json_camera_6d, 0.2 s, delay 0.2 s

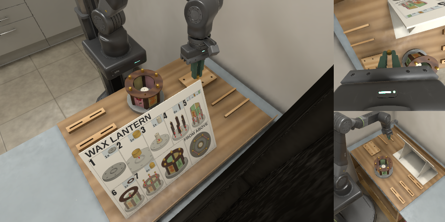R 109 -135 731, 6 66 75, -89 38 -26, 13. Base. Camera 760, 1 -56 -83
{"arm": {"position": [0.109, -0.135, 0.731], "rotation": [0.457, 0.646, -0.611, -0.887, 0.377, -0.265], "gripper": 0.013}, "base": [0.000, 0.000, 0.000]}

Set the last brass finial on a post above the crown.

{"arm": {"position": [-0.007, -0.136, 0.731], "rotation": [0.457, 0.651, -0.606, -0.888, 0.375, -0.267], "gripper": 0.008}, "base": [0.000, 0.000, 0.000]}
